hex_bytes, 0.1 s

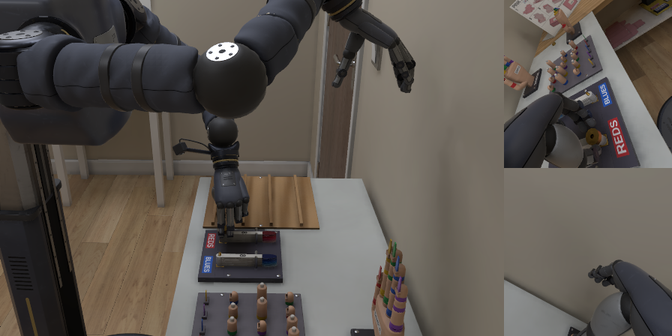R 214 274 889, 0 100 0, 100 0 -6, 96, tips 15 -12 123, 21 106 124, 4 106 125, -13 107 122, -28 104 102. L -62 653 990, 0 100 0, -19 -1 98, 26, tips 15 -26 124, 24 -68 125, 6 -68 125, -10 -40 66, -21 -39 60. Camera 699, 0 45 89, 100 0 0

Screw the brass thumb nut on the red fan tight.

80080080080080080000080080080080080080080080080080080080080080080080C8037FC7FF80E5BCB54800800800800800800800800800800800800800800800
